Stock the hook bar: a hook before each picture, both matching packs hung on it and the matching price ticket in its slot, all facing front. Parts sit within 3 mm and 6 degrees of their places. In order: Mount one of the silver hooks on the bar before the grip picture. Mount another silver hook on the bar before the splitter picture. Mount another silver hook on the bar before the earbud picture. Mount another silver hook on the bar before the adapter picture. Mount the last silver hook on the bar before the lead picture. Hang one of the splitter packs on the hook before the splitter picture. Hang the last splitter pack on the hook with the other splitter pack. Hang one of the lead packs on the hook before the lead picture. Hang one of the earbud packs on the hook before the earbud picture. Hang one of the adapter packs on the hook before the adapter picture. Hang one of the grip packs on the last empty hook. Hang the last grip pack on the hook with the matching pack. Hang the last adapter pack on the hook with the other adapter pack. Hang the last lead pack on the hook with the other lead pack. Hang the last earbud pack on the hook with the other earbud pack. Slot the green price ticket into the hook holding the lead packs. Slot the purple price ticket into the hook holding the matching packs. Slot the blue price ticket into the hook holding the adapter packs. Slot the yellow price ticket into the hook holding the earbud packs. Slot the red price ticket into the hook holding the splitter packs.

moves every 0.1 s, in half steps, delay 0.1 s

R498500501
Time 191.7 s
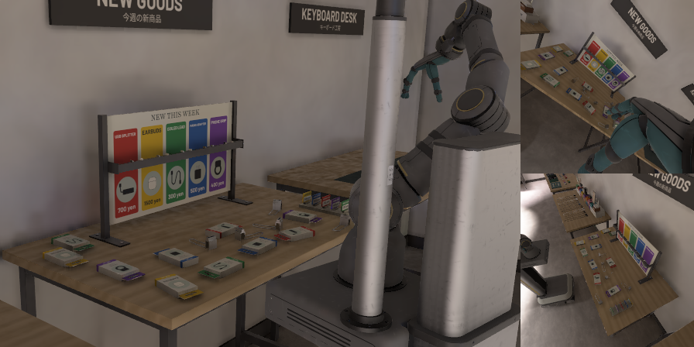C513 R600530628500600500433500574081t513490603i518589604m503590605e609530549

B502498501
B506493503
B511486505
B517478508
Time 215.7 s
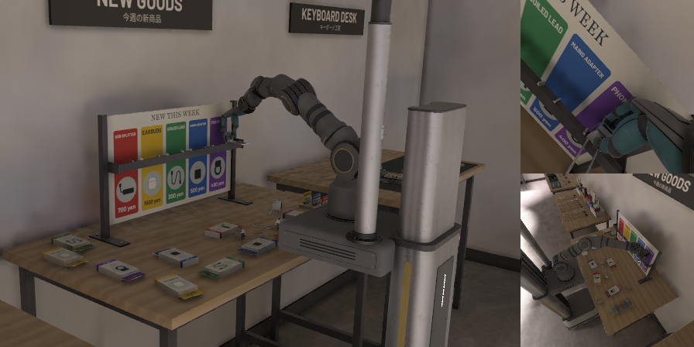C513 R474585788490599504417490555013t513526604i517551605m503551605e530540701

R500522500t499512497m500496499
R500524500
R500526500
R500522500
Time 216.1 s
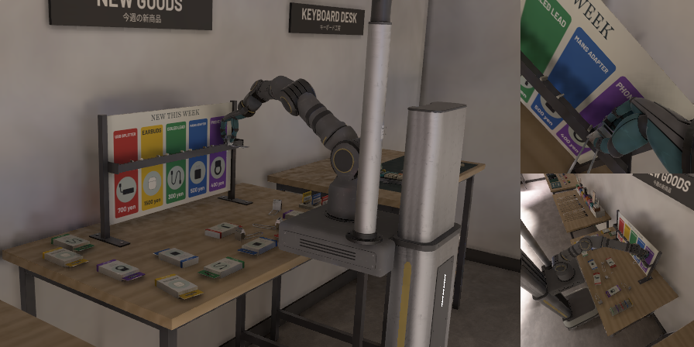C513 R474589788490599504417490555013t512525605i517551605m503551606e530541701

R500518500
R501512502
R500506500
hold
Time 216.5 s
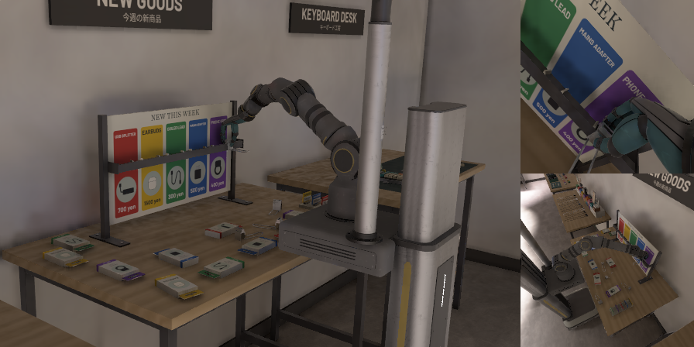C513 R474592788490599504417490555013t512525605i517551605m503551606e530541701

R500502500
Rt501512496i500492497
hold
hold
hold
R499502498
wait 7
R499502498t501506499i500496499m500498500
Rt500501500i500499500m500499500
Rt500499500i500501500m500501500
Rt500499500i500502500m500502500
Rt500498500i500502500m500503500
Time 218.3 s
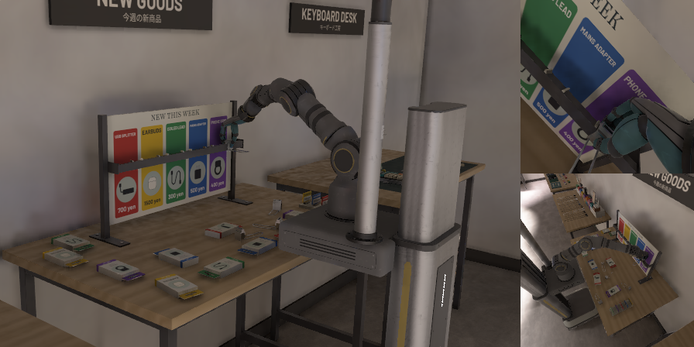C513 R474592788490599504417490555015t512524605i518552606m503552606e529541701

Rt500498500i500502500
Rt500498500i500502500
Rt501499500m500502500
Rt501500500i500501500m500502499
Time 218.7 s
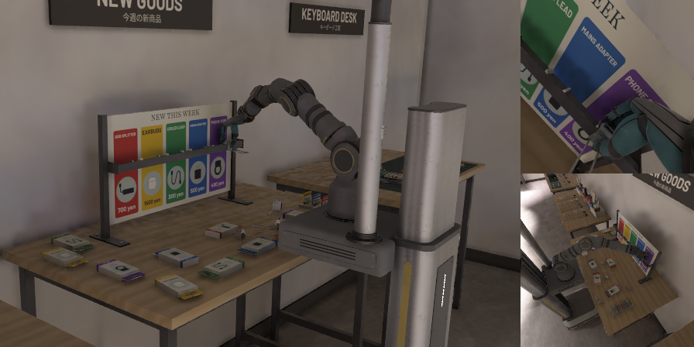C513 R474593787490599504417490555021t512522605i518555605m503555606e529541701

Ri500501500
R502490499
R506472495m501500500
R520456487e505476481
R541444471
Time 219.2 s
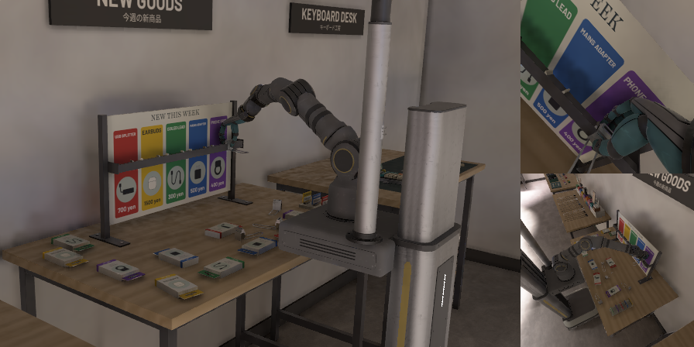C513 R474591787490599504417490555022t512522605i518556605m503557605e530540700

R555446463
R557456462
R543474470
R522488483
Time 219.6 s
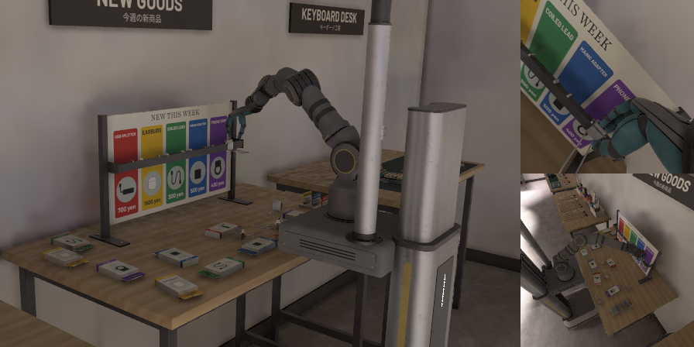C513 R482583782490599504417489555022t512522605i518556606m504557606e533532694

hold
hold
hold
B500501500
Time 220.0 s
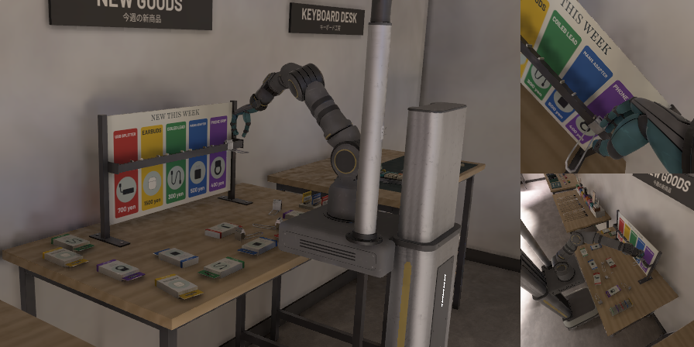C513 R485581780490599504417490555022t512522605i518556606m504557605e534529691

B500508500
B500521500
R498498497500498500500 B500536500
B500548500
